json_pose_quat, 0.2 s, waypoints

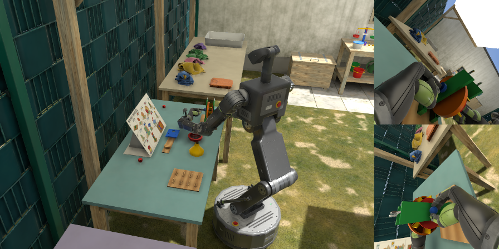R 457 8 114, 66 75 -3, 64 -59 -50, 15, tips 15 31 124, 24 61 125, 6 60 125, -10 42 57, -22 41 52. L 525 87 111, -27 -96 4, -96 27 -6, 0, tips 21 -44 80, 17 -47 124, 6 -44 75, -10 -40 67, -22 -38 60. Base. Camera -1195 1392 1282, 71 -48 -52, -55 -84 2
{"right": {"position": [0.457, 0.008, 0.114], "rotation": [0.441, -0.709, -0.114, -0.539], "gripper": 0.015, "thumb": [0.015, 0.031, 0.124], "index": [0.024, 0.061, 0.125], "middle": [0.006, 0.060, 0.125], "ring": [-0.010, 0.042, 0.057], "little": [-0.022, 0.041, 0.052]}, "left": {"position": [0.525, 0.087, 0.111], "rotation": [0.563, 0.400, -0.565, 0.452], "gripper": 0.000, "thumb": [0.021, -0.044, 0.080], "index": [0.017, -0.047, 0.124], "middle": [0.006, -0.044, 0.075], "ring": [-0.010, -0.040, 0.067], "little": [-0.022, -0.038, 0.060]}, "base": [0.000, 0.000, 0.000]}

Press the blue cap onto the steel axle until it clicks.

{"right": {"gripper": 0.000, "thumb": [0.016, 0.038, 0.122], "index": [0.023, 0.056, 0.125], "middle": [0.006, 0.057, 0.124], "ring": [-0.011, 0.042, 0.057], "little": [-0.021, 0.040, 0.053]}, "left": {"position": [0.524, 0.087, 0.111], "middle": [0.006, -0.043, 0.075], "little": [-0.023, -0.038, 0.061]}}
